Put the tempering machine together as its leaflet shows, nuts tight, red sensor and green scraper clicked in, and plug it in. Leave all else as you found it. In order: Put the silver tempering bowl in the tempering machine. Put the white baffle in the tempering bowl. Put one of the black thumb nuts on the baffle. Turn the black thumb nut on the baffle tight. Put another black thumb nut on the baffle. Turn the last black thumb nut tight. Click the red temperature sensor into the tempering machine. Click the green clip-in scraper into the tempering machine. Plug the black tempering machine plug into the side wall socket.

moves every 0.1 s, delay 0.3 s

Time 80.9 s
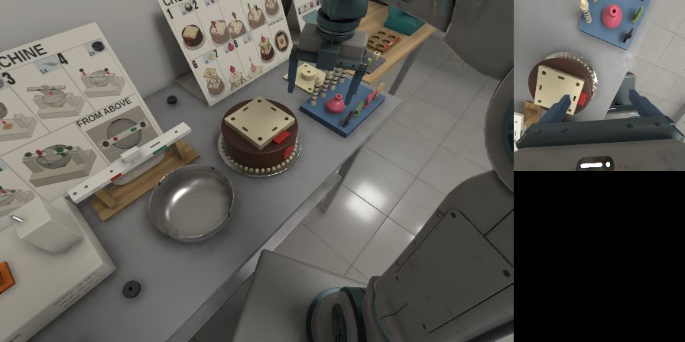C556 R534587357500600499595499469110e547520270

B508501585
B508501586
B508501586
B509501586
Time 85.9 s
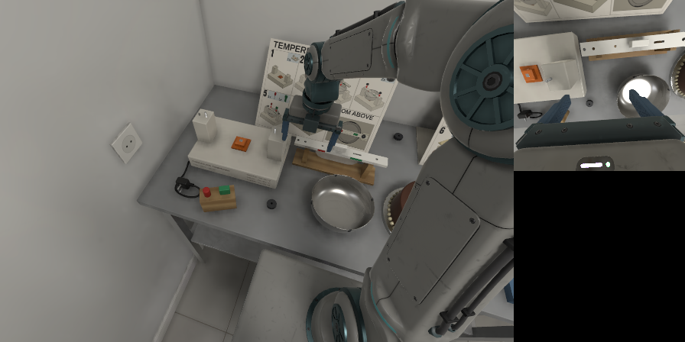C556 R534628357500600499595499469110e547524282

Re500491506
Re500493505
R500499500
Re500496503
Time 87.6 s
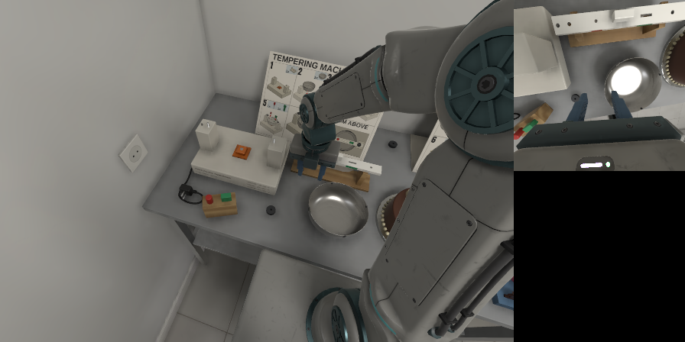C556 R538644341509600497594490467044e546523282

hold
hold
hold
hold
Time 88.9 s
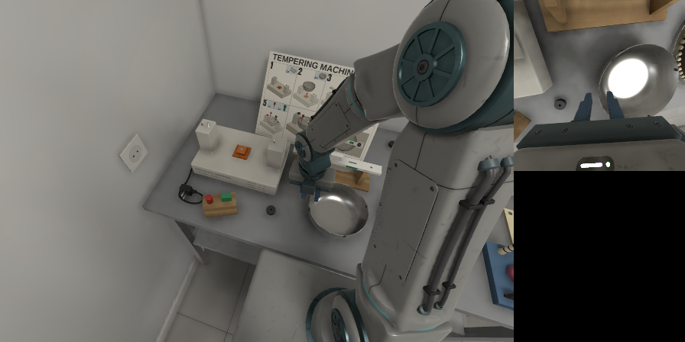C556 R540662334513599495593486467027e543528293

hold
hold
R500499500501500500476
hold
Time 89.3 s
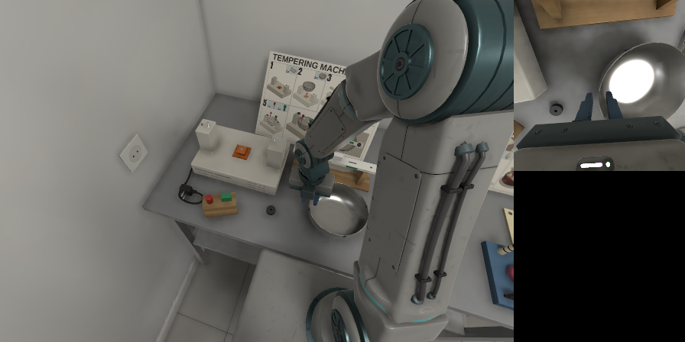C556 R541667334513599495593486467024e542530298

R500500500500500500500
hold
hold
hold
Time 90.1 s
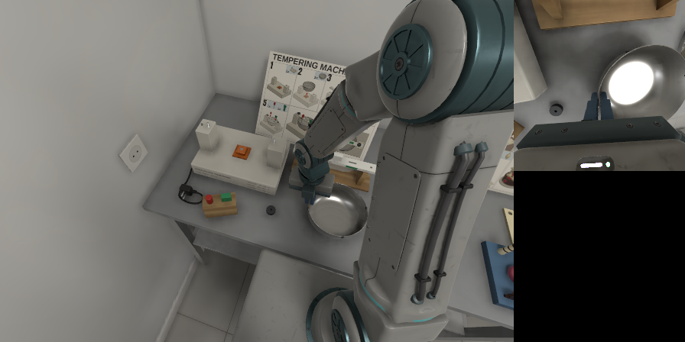C556 R541667334513599495593486467004e542530298

R489447506500487499500
R489447505500487499500
R489448505500487500500
R487449507499486500500
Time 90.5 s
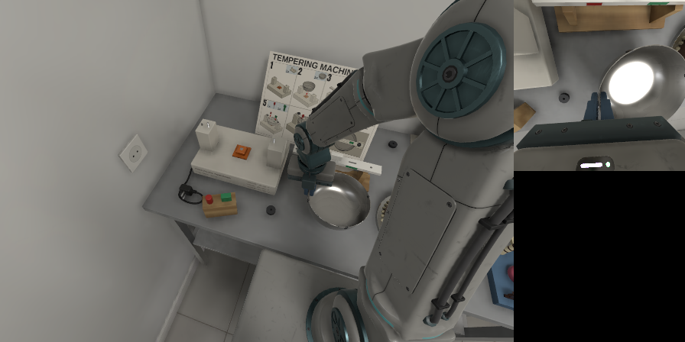C556 R538652335513599496596487475004e544524285

R481453510499485499500
R474460514500484499500
R464474518500482499500
R457486522500481500500
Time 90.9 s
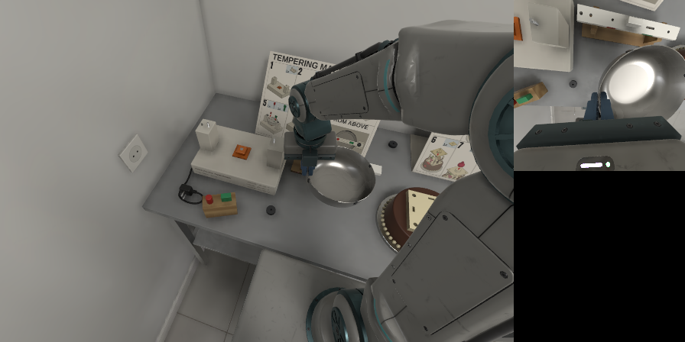C556 R533630338513599499599487494004e545520270

R453495524500482500500
R453499524501482499500
R453500523501482499500
R453499524500482500500
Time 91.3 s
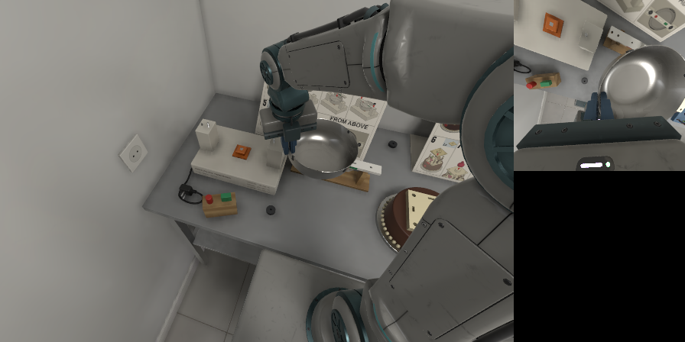C556 R518618345513599502597487520004e543520272

R453499524500483500500
R453499524501483499500
R453500523501482499500
R456502521501483500500
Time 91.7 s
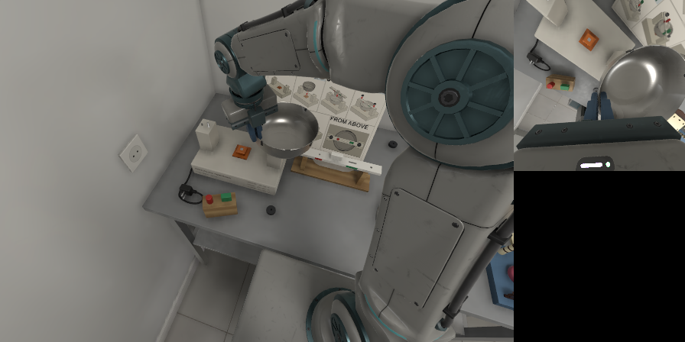C556 R498618355512599505588487546004e537525286

R469511516501486500500
R483519509501488500500
R494520504501492500500
R499514501501496499500
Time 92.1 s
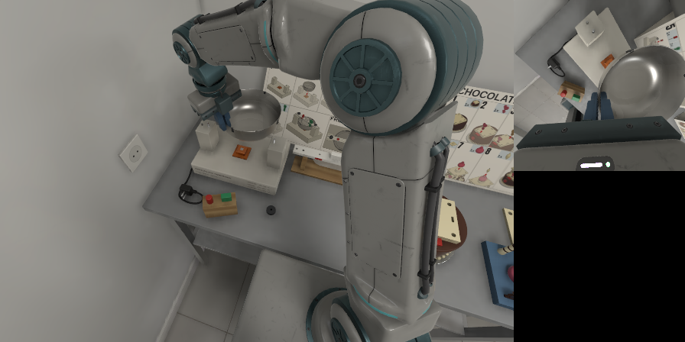C556 R478619365510599508573487567004e529532299

R501507499
hold
hold
hold
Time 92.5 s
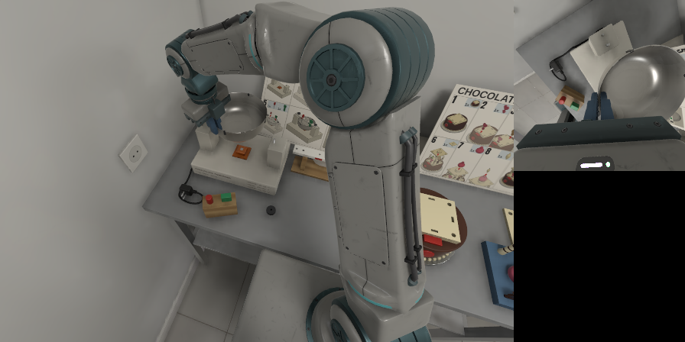C556 R473626367509599509564487576004e526536304

hold
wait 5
R503509499502497498500
R506520498502495498500
R505527497501496498500
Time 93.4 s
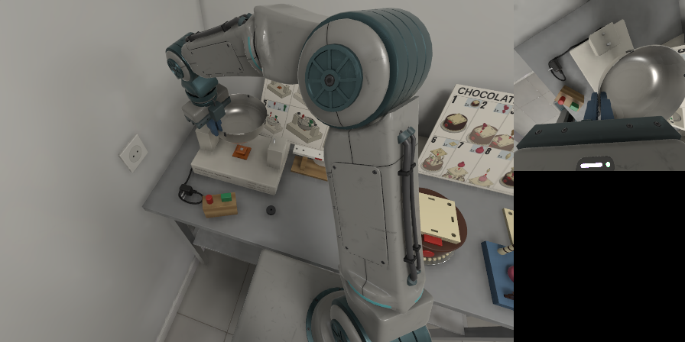C556 R473627367509599509564487576004e526536304

R503528498501498498500
R501529499501499499500
R501527499
R501520500
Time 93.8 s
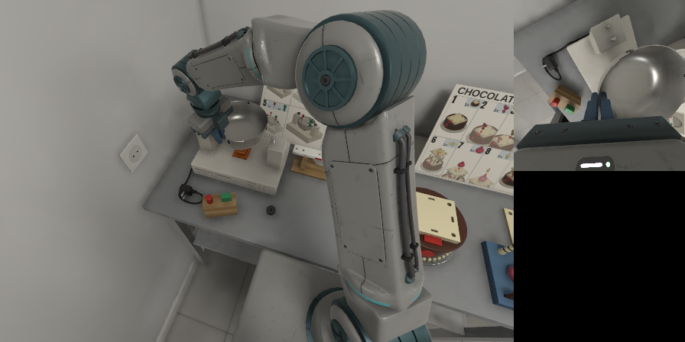C556 R475636367510599511560485579004e525537305

R501514500
R500509500
R501508500
R501507500
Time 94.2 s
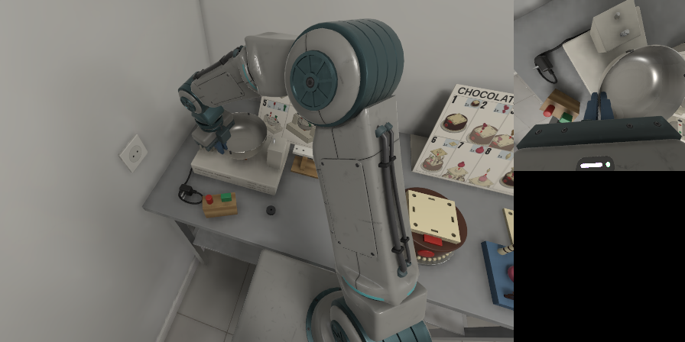C556 R475647366510599511559485579004e523541309

R501508501
R500504502
R501501501
hold
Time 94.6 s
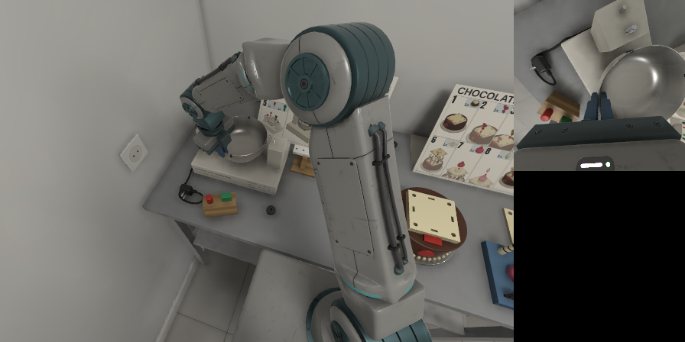C556 R475651366510599511559485579004e522542310

hold
R501502501500500500514
hold
hold
hold
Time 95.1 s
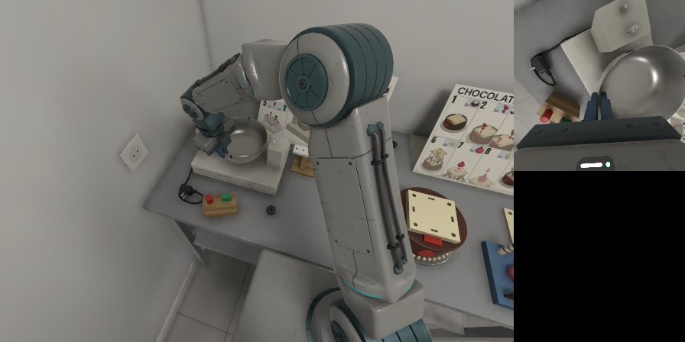C556 R475651366510599511559485579004e522543311

hold
hold
R500501500
hold
R499493499
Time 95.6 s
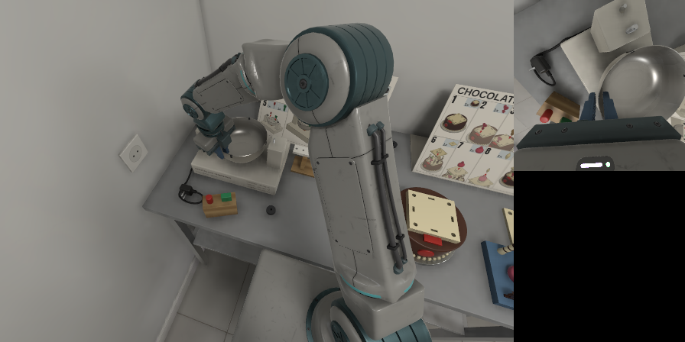C556 R475651366510599511560485579018e522543311

R498482498
R498470497500501500525
R498461497500504500500
R509463498499509501531
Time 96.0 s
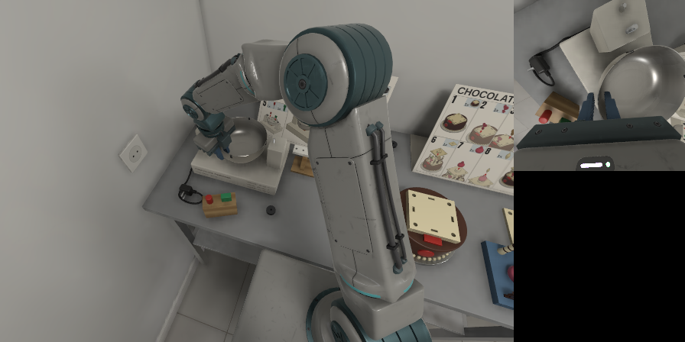C556 R475651366510599511559485579018e522542310

R527473500499515502500
R544486502499518502500
R551496503499519503500
R552501503499519503500
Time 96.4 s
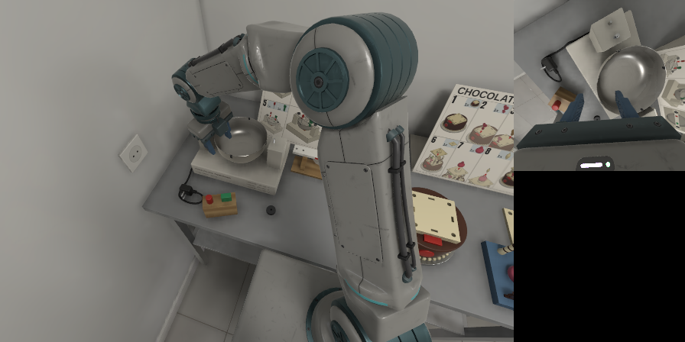C556 R475636365510599510564485575064e525537305

R553502503499519502500
R553503503499519502500
R553503504499519502500
R553503503499518502500
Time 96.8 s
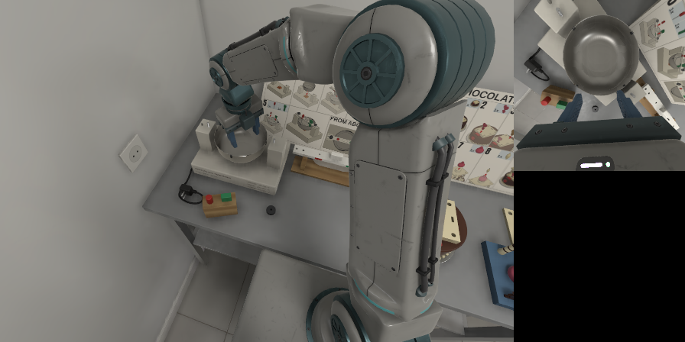C556 R495633367509599507583489555064e534532299

R553502503499518502500
R552502503500518502500
R552502503500519502500
R552503503499519502500
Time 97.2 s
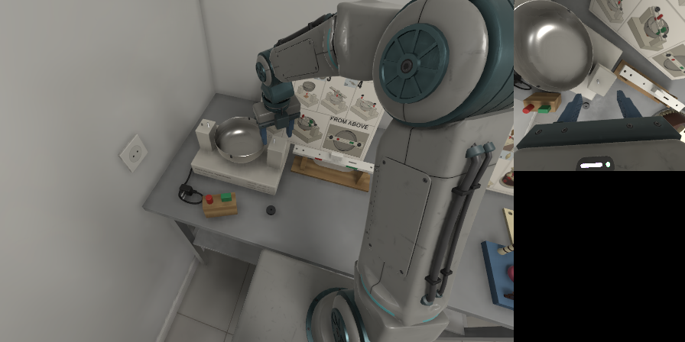C556 R518634368507600503595493530064e542529297

R551505503499518502500
R546508503500516502500
R539512503500514502500
R533515503500512502500
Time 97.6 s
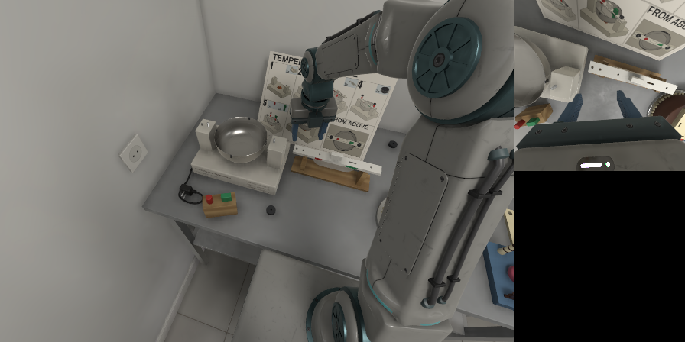C556 R540635370504600501600496502064e549529296

R529516503501511501500
R523514502501509500500
R516511500500506500500
R509506501500504501500
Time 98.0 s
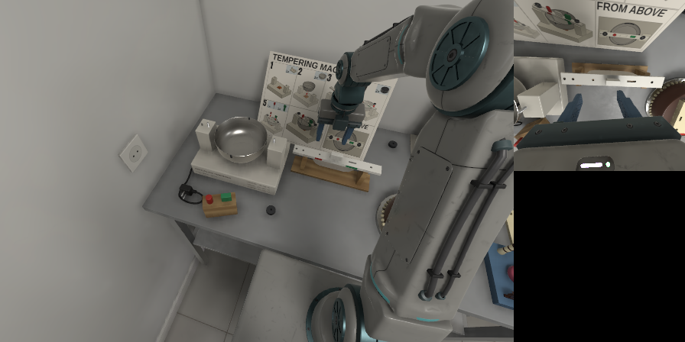C556 R557640371501600500598499481064e555531299

R504502500
hold
hold
hold
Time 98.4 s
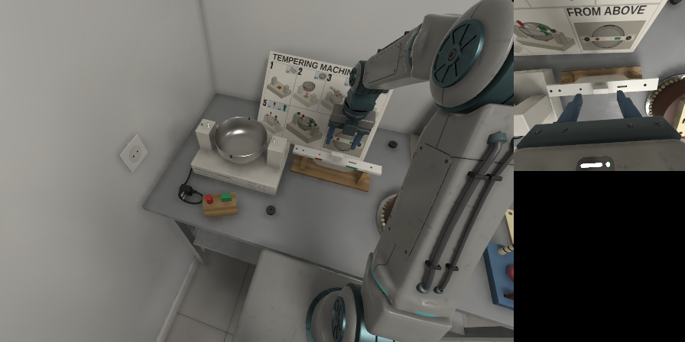C556 R565645372500600500596500471064e558533302

hold
R499512498500500499495
R499523495500500499490
R499527496
R500524497
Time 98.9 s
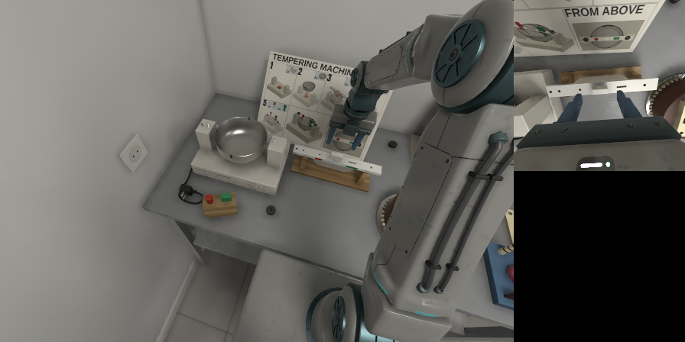C556 R565645372500600500596500470064e558533302

R500520498
R500514500
R500507500500501500500
R500502500501501500497
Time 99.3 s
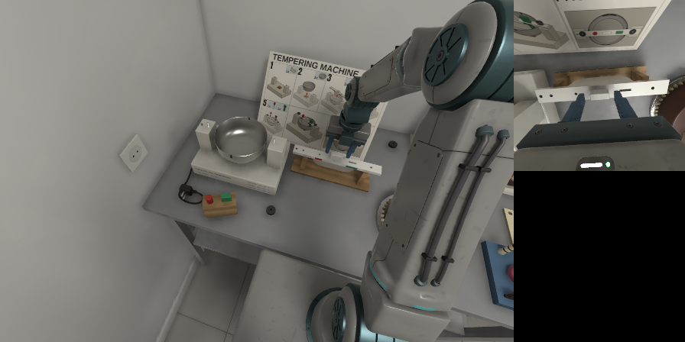C556 R564655370500600500596500471054e558535306

hold
R500500500500500500460
R500500500500500500460
R500500500500500500490
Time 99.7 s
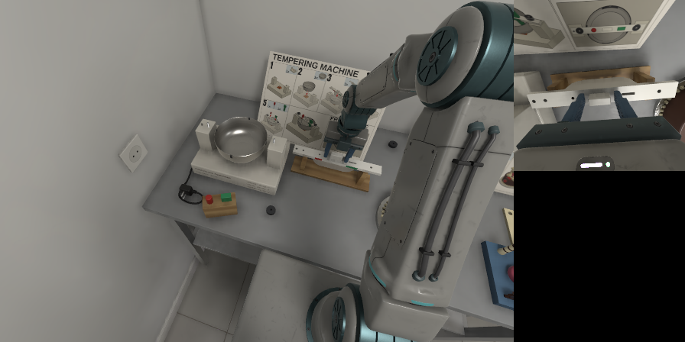C556 R564659370500600500595500470053e558537308

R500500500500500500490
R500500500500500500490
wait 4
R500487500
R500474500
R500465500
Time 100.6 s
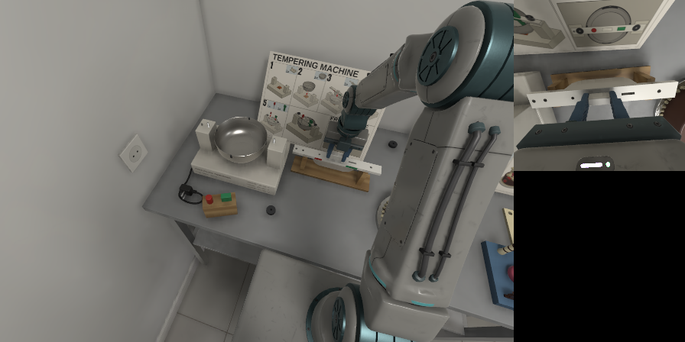C556 R564659370500600501595500470037e558537308

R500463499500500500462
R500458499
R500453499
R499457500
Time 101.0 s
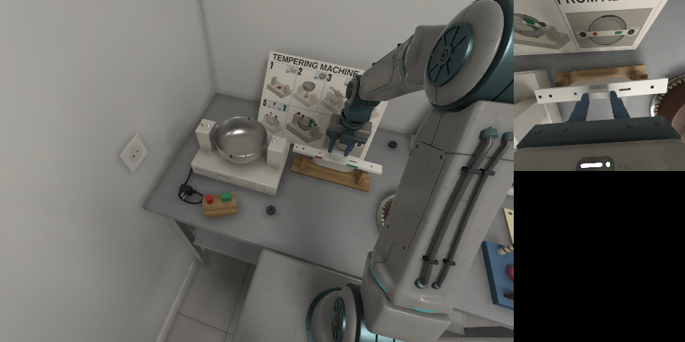C556 R564650370500600501595500470038e558533303

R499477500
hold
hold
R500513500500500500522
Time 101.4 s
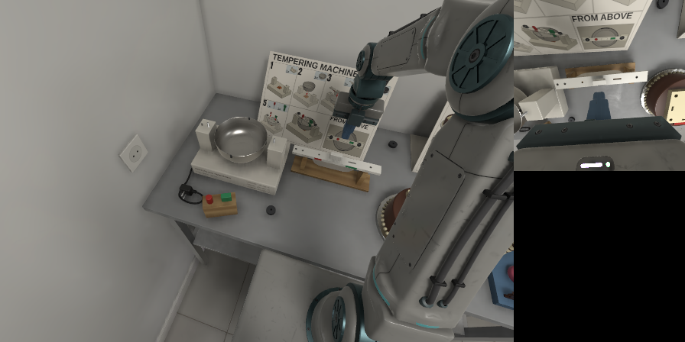C556 R564631370501600501595500470000e556528294

R500526500500500500540
R500536501499499500540
R500538501499499500518
R500535500
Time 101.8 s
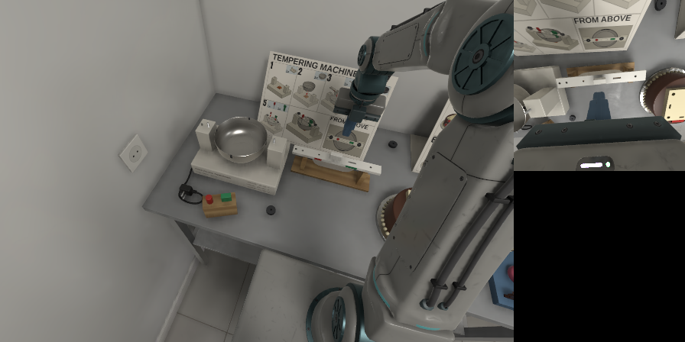C556 R564632370501600501595500470006e556528294

R500529499500500500497
R501522500
R500516500
R500509500
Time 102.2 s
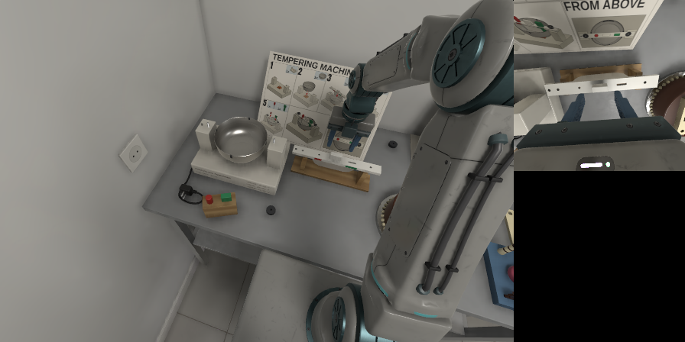C556 R564647370500600500596499471055e557533302

hold
hold
R500499500500500500460
R500499500500500500460
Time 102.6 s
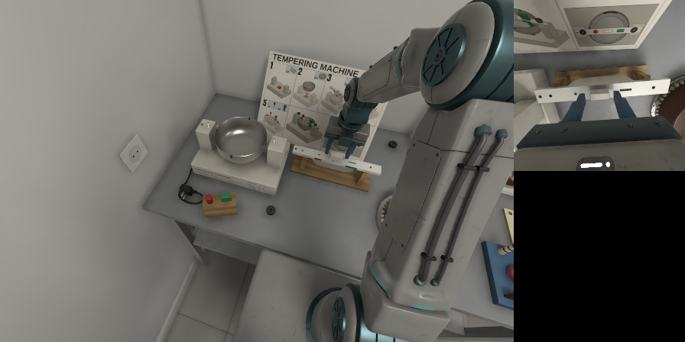C556 R564655370500600500596500471052e558535306

R500500500500500500463
hold
hold
hold
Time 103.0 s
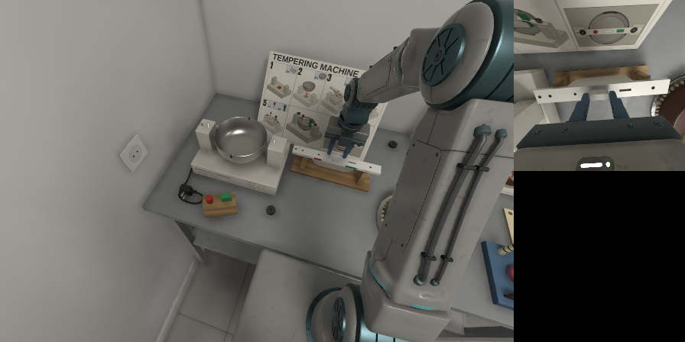C556 R564654370500600500596500471037e558535306

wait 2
R500488499
R500475499
R500466500
R500463500
R500459500
R499455500
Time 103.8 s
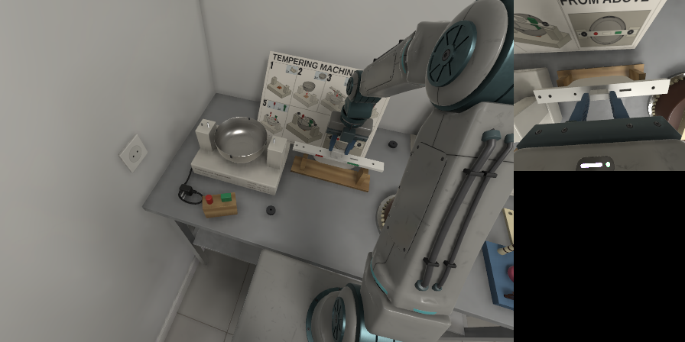C556 R564648370500600500596499471037e557533303

R496451500
R490451501
R474462504
R459477507
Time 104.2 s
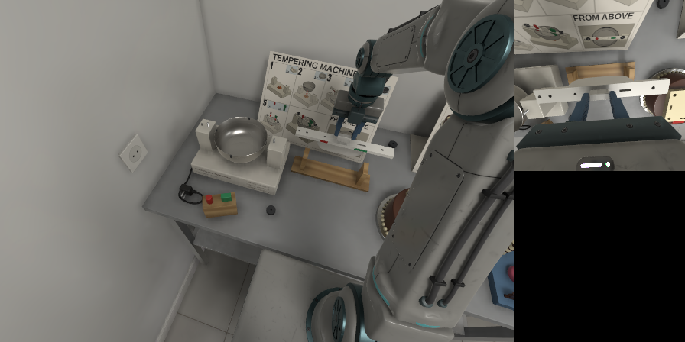C556 R564630370501600500596499470037e556528294

R450491509
R448497509
R447500508500499501500
R446499508
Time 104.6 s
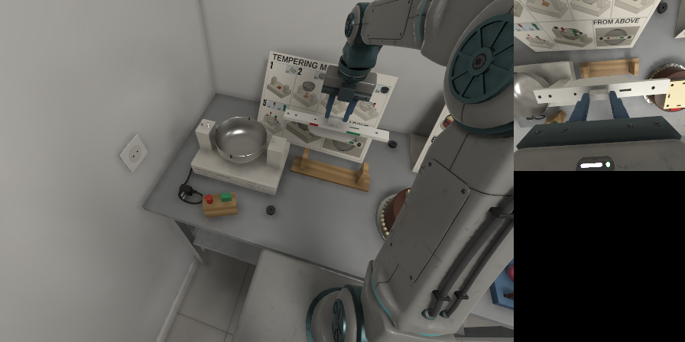C556 R551616372501600500596499470037e552526289

R446500508
R447500509
R448500509
R447499509
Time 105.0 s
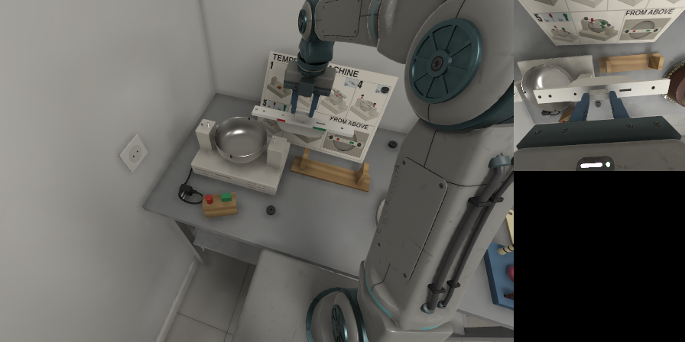C556 R528616375500600499596499471037e546527293

R447499508
R448501508
R454508507
R463515506
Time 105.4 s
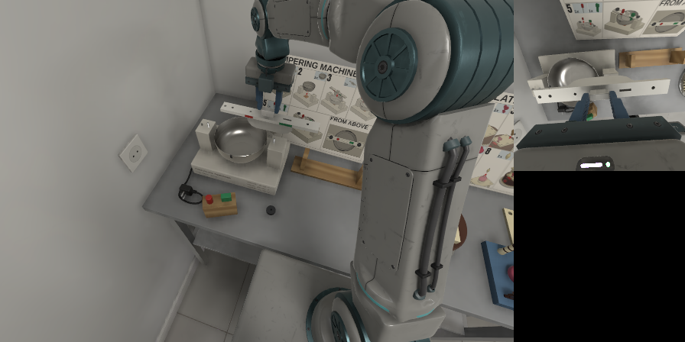C556 R505616379500600499596499471037e538531300

R478523504
R492527502
R500523500
R501515500
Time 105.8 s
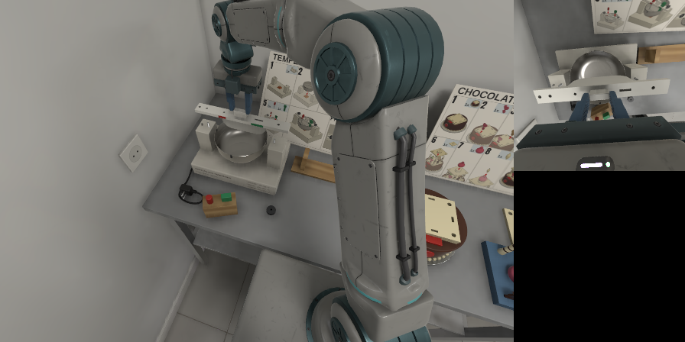C556 R487621381501600500596499471037e530538307

R500507499
R500502499
hold
R501499500
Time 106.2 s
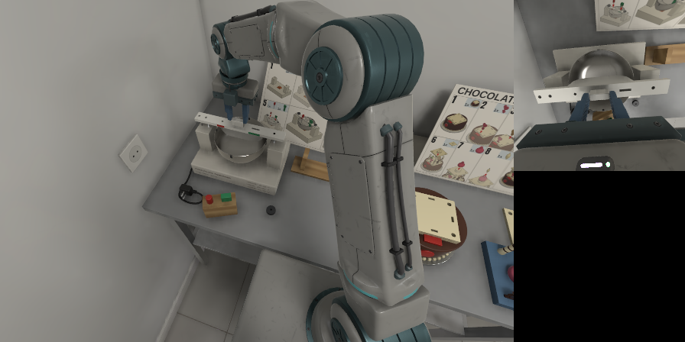C556 R487630382500600500596500471037e528540310

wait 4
R500499500
hold
hold
R501503500
R501506500
R501507500
R500507500
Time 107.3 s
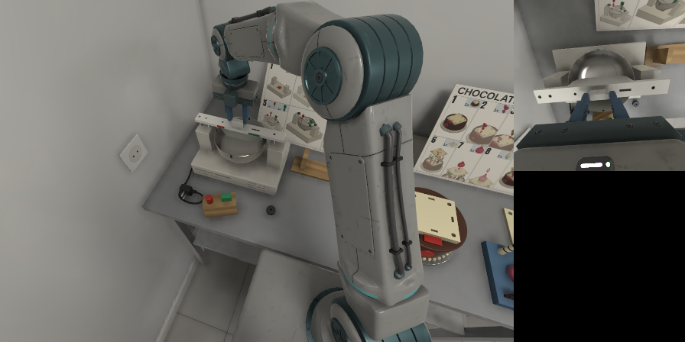C556 R487630382500600500596500471037e528540310

R500508499
R500508499
R500507500
R501506500
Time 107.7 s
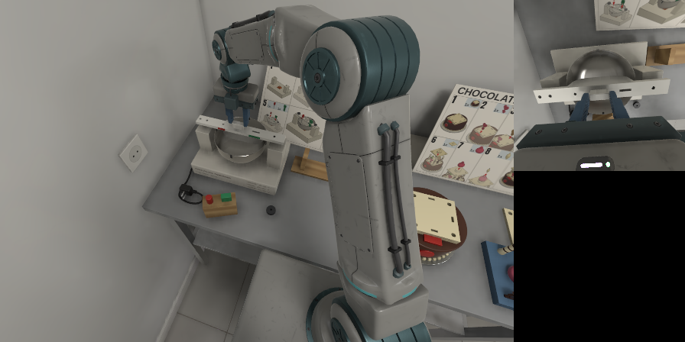C556 R487633382500600500596500471037e527541311

R500504500
hold
R500500500500500500500
hold
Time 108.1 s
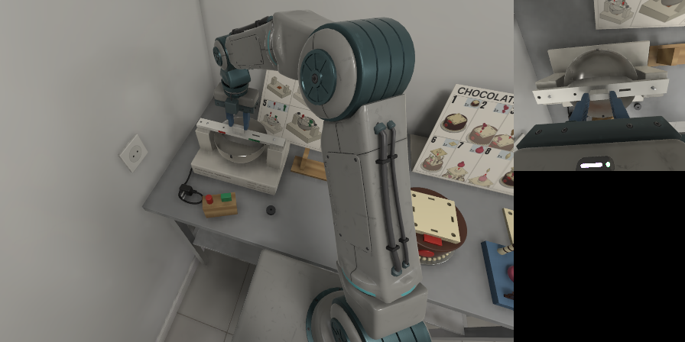C556 R487636382500600500596500471037e527542312

R500500500499500500514
hold
R500500500500500500500
hold
R501498499
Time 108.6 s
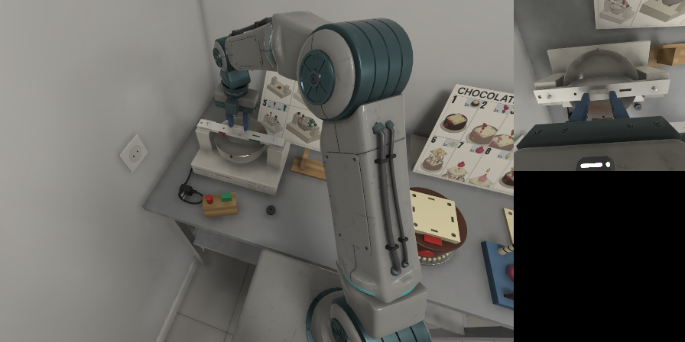C556 R487637382500600499596499471043e527542312

R504488499
R510479499
R527484497
R544496495
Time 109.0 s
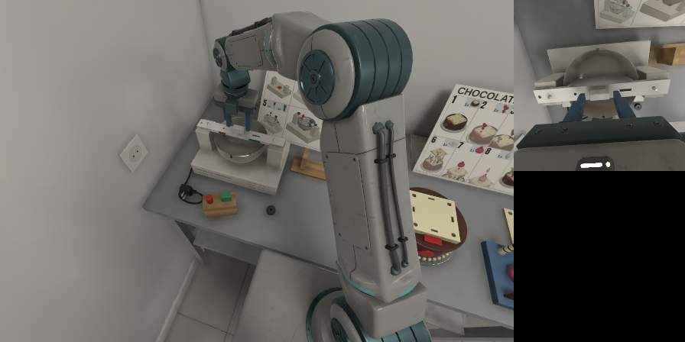C556 R487636382500600499596499471051e527542312

R554503493
R555503493
R554503493
R554504493
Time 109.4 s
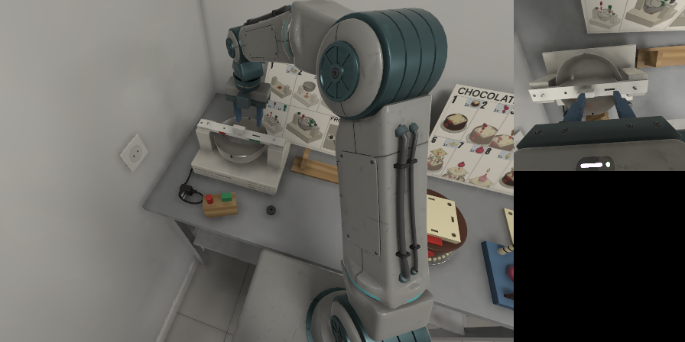C556 R497631381500600499596499471051e533538308

R555504493
R555503493
R555503493
R555503493500500500503
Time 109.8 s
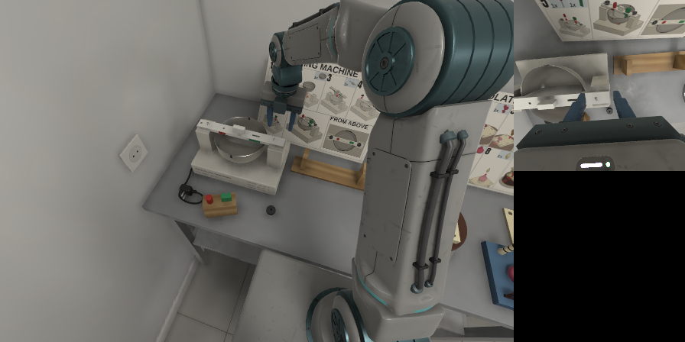C556 R521633378500600499596500471051e542533303

R554504493
R554504494
R555503493
R555503493
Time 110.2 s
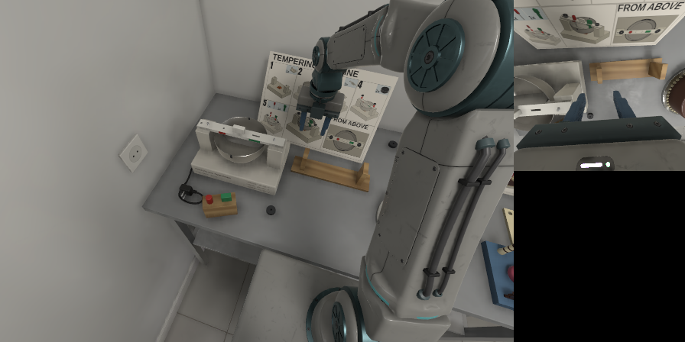C556 R544634375500600499596500471054e551531299

R554503493
R555504494
R555504494
R554504494
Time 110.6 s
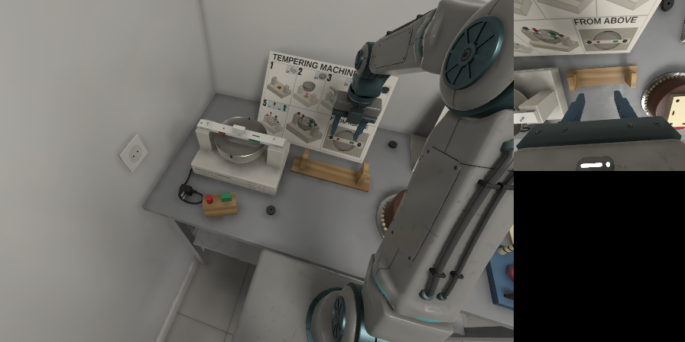C556 R567636372499600499596500471054e559530298

R553506496
R553509500
R549514508
R544519516
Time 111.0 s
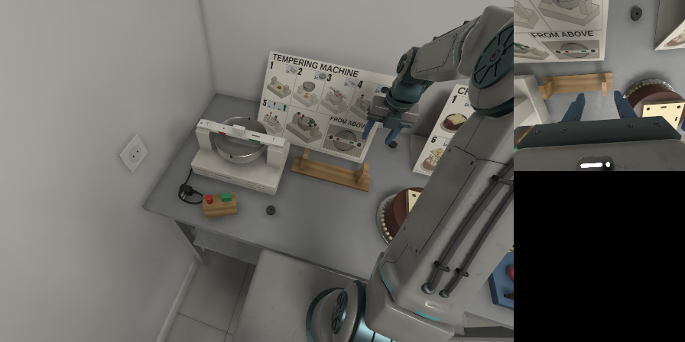C556 R590637370499600499596500471054e567532299

R537524523
R531527528501500499500
R523528532
R517529534
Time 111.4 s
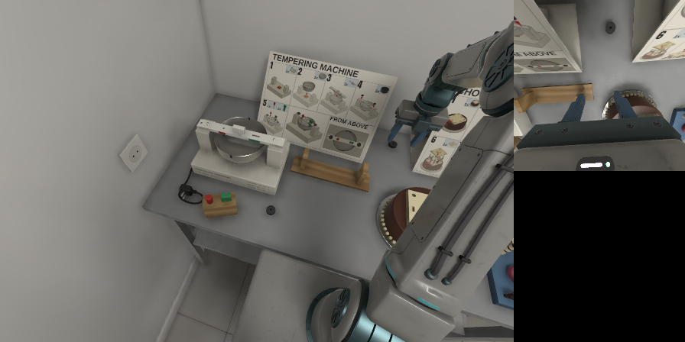C556 R611643373499600499596501471054e578540305

R514529536
R512529536
R511527533
R509523528
